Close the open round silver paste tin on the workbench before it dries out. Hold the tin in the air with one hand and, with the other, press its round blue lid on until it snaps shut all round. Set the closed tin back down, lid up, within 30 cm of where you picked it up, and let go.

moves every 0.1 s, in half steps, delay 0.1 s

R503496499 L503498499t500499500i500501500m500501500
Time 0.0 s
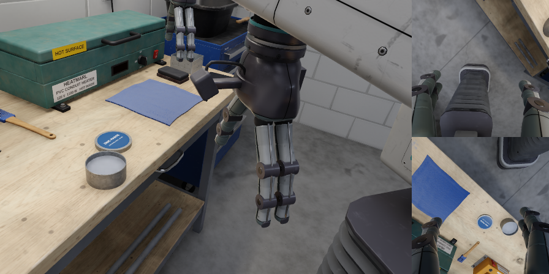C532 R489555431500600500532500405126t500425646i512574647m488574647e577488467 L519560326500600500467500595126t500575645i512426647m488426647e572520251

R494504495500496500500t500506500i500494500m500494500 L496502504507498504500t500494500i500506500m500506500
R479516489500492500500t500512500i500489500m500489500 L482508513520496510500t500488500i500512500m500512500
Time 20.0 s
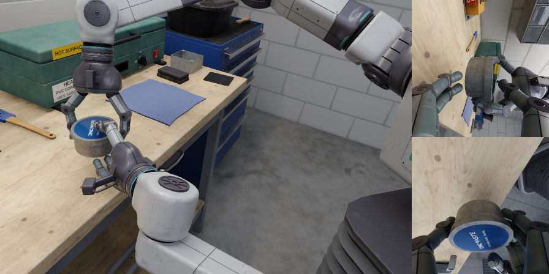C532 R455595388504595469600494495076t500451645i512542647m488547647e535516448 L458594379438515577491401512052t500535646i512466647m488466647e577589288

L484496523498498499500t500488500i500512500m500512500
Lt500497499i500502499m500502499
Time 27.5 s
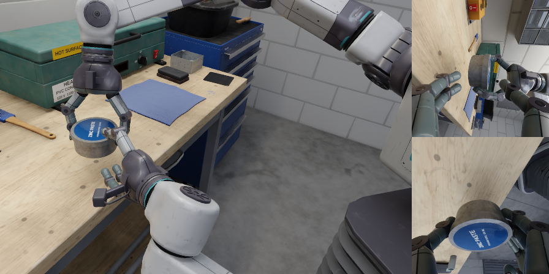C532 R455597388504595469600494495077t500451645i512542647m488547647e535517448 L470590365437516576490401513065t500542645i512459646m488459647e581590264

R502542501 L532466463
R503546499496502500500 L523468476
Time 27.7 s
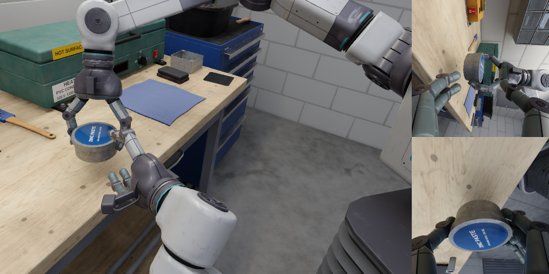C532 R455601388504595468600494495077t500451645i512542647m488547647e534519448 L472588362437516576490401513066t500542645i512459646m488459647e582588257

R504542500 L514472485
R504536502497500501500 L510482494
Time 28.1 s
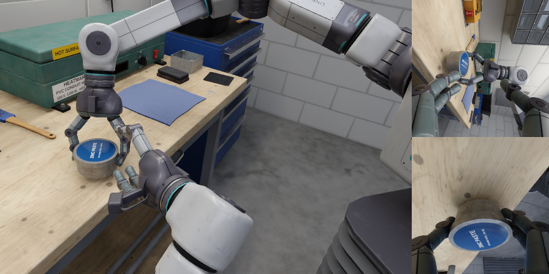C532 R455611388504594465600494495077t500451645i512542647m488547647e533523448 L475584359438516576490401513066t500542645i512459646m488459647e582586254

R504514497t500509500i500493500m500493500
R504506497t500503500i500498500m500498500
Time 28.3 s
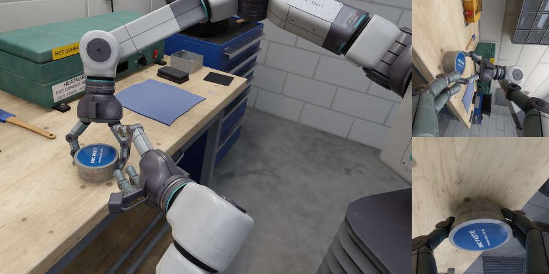C532 R455613388504593465600494495077t500451645i512542647m488547647e533524448 L474584359438516577490401513066t500542645i512459646m488459647e582586254

R504500500t500499500i500501500m500501500e494500490
Rt500499500i500501500m500501500
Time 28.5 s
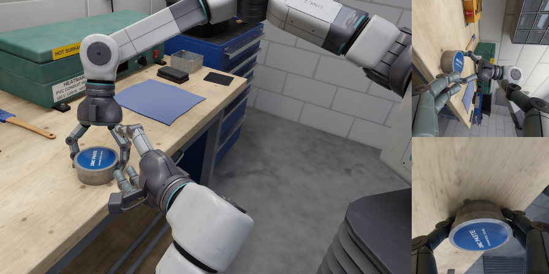C532 R455613388504593465600494495078t500450645i512543647m488547647e533524448 L475584359438516577490401513066t500542645i512459646m488459647e582587254

Rt500498500i500502500m500502500
R503498499t500497500i500502500m500503500
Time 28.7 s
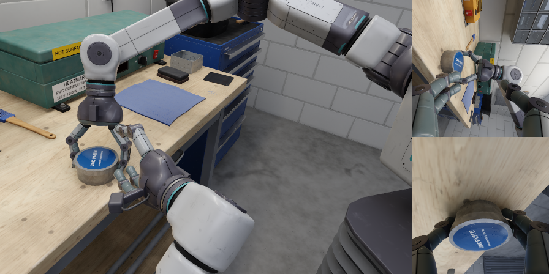C532 R455613388504593465600494495080t500449645i512544647m488548647e533524447 L475584359438516577490401513066t500542645i512459646m488459647e582587254

Rt500494500i500507500m500506500
Rt500488500i500514500m500510500
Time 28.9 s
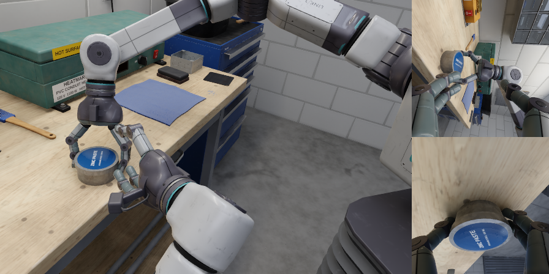C532 R455613388504593465600494495087t500446645i512548647m488552647e533524447 L475584359438516577490401513066t500542645i512459646m488459647e582587254

Rt500486500i500514500m500510500
Rt500488499m500506499
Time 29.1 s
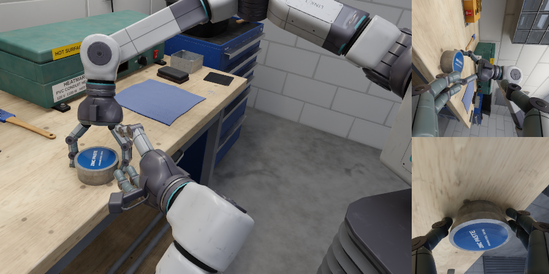C532 R455614388503593465600494495101t500439645i512556647m488558647e533524447 L475584359438516577490401513066t500542645i512459646m488459647e582587254

R503498499t500492499m500502500
Rt500496499
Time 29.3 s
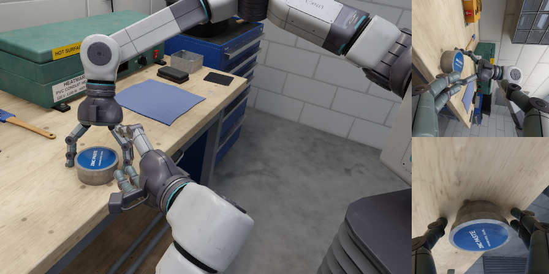C532 R455614388504593465600494495109t500433645i512559647m488560647e533524447 L474584359438516577490401513066t500542645i512459646m488459647e582587254

R503496499
R503484499
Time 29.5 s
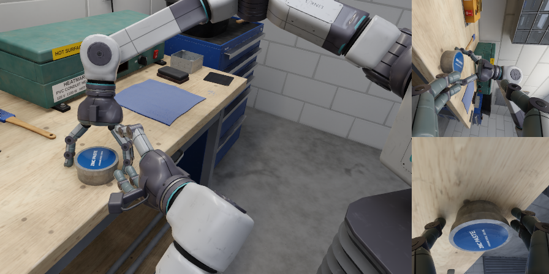C532 R455614388504593465600494495111t500432644i512560647m488560647e533524447 L475584359438516577490401513066t500542645i512459646m488459647e582587254

R504470502t500501500
R504454502t500505501
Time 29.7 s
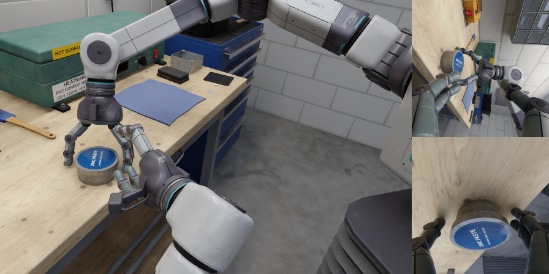C532 R455611388503593465600494495111t500432644i512560647m488560647e533523448 L474584359438516577490401513066t500542645i512459646m488459647e582587254

R506444505t500507501
R504434511
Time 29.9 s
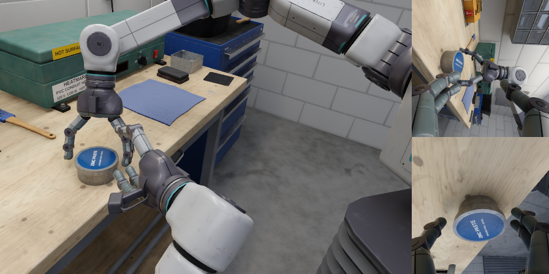C532 R455606389504593465600494495107t500436645i512560647m488560647e534520449 L474584359438516577490401513066t500542645i512459646m488459647e582587254

R504428518
R504424522
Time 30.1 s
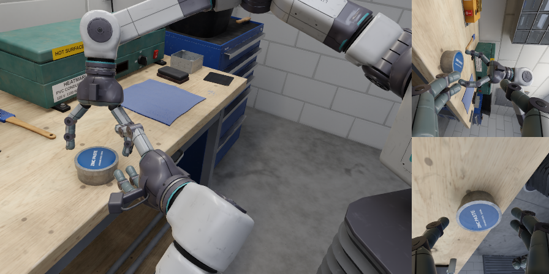C532 R455599390504593465600494495104t500438645i512560647m488560647e536517450 L475584359438516577490401513066t500542645i512459646m488459647e582587254

R505426525
R503440521
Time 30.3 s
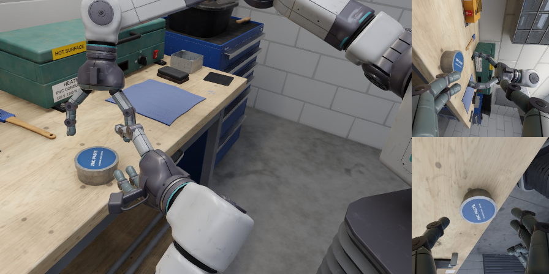C532 R455591393504593464600494495104t500438645i512560647m488560647e538515452 L475584359438516577490401513066t500542645i512459646m488459647e582587254

R504460515
R505478507
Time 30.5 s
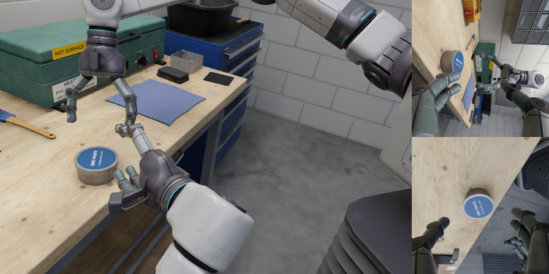C532 R455587395504593465600494495104t500438645i512560647m488560647e539514452 L475584359438516577490401513066t500542645i512459646m488459647e582587254

R504490502
hold
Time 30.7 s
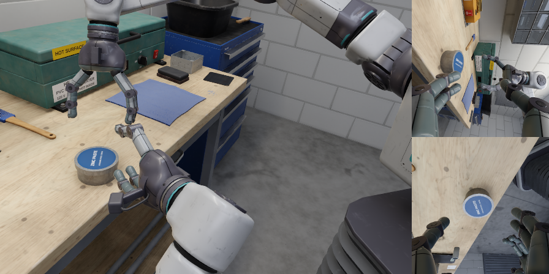C532 R455586395504593465600494495104t500438645i512560647m488560647e539513453 L474584359438516577490401513066t500542645i512459646m488459647e582587254

hold
hold
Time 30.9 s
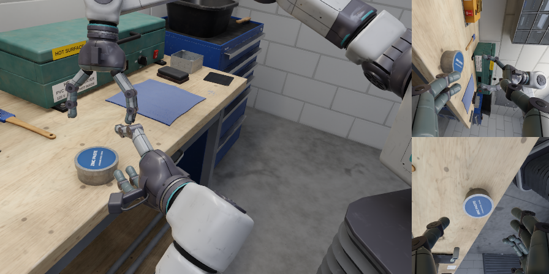C532 R455586395504593465600494495104t500438645i512560647m488560647e539513453 L474584359438516577490401513066t500542645i512459646m488459647e582587254

hold
hold
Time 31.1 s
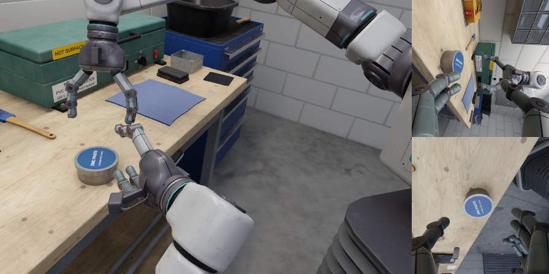C532 R455586395504593465600494495104t500438645i512560647m488560647e539513453 L475584359438516577490401513066t500542645i512459646m488459647e582587254

R504496497
hold
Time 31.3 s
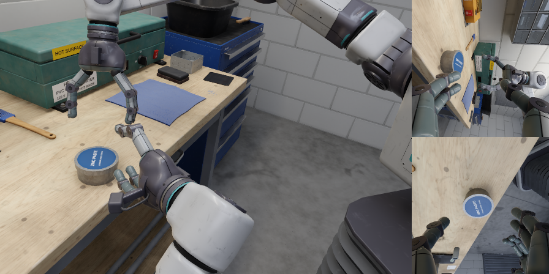C532 R455586395504593465600494495104t500438645i512560647m488560647e539513453 L475584359438516577490401513066t500542645i512459646m488459647e582587254

hold
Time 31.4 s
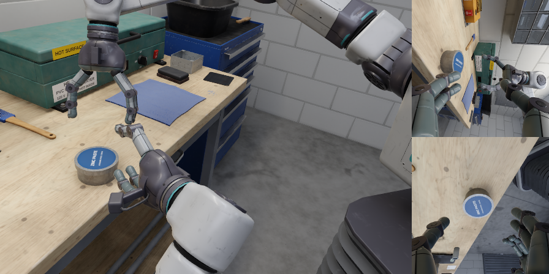C532 R455586395504593465600494495104t500438645i512560647m488560647e539513453 L475584359438516577490401513066t500542645i512459646m488459647e582587254

hold
hold
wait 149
done
